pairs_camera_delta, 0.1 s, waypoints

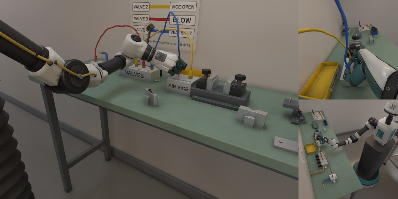R 130 -128 857, 59 37 72, 70 21 -68, 3, tips 19 33 107, 18 58 108, 6 45 63, -10 43 56, -22 42 51. Base. Camera 1181, 0 -91 -41

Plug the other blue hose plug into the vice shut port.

position x=+0 y=+4 z=+1 rotation rx=+0.2 ry=+0.4 rz=+0.6 grip=-3 thumb thumb_x=-1 thumb_y=+22 thumb_z=-15 index index_x=+5 index_y=-19 index_z=-14 middle middle_x=+0 middle_y=+0 middle_z=+0 ring ring_x=+0 ring_y=-1 ring_z=+1 little little_x=+1 little_y=-1 little_z=+1 | base forward=+0 left=+0 turn_left=+0.0
